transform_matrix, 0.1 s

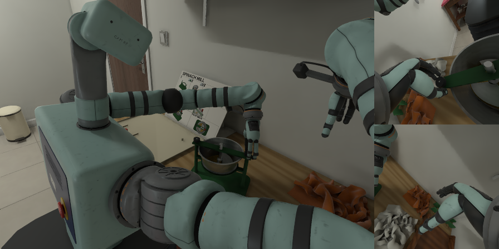R 441 -347 397, 0 0 -100, 100 0 0, 81, tips 13 -10 103, 18 89 104, 3 89 105. L 488 -129 174, 0 0 -100, 64 77 0, 34, tips 12 -16 104, 18 -62 105, 3 -63 105. Base. Camera -69 -441 629, 57 65 -50, 75 -66 0
right matrix: 0.000 1.000 -0.002 0.441 1.000 0.000 0.001 -0.347 0.001 -0.002 -1.000 0.397; gripper: 0.081; thumb: 0.013 -0.010 0.103; index: 0.018 0.089 0.104; middle: 0.003 0.089 0.105
left matrix: -0.765 0.644 -0.003 0.488 0.644 0.765 0.000 -0.129 0.002 -0.002 -1.000 0.174; gripper: 0.034; thumb: 0.012 -0.016 0.104; index: 0.018 -0.062 0.105; middle: 0.003 -0.063 0.105
base: 0.000 0.000 0.000

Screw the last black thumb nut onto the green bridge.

left matrix: -0.774 0.633 -0.003 0.488 0.633 0.774 0.001 -0.129 0.003 -0.002 -1.000 0.174; middle: 0.003 -0.062 0.105
